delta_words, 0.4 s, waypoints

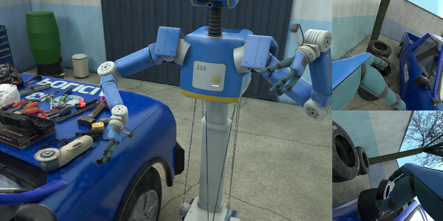R -246 713 1008, -45 67 -59, 32 -50 -81, 34, tips 15 12 124, 15 79 125, 6 45 63. L 331 367 950, -86 51 7, -3 -19 98, 96, tips 15 12 123, 21 -106 124, 4 -106 125. Base. Camera 924, 0 45 89, 100 1 0

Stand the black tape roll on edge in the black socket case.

R left 102 up 11 away 88 tipnear 13 cw 14 tipright 18 close 15t501517498i501484497m500500500 L away 1 tipaway 0t500500500 B500500500
